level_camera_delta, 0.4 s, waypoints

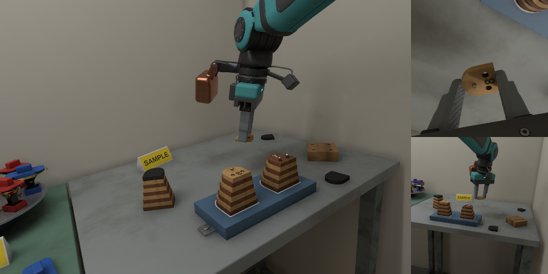R 76 166 568, -18 98 7, -33 1 -94, 40. Camera 263, -3 28 96, 99 11 0

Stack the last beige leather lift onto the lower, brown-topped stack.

R534485409500419500489
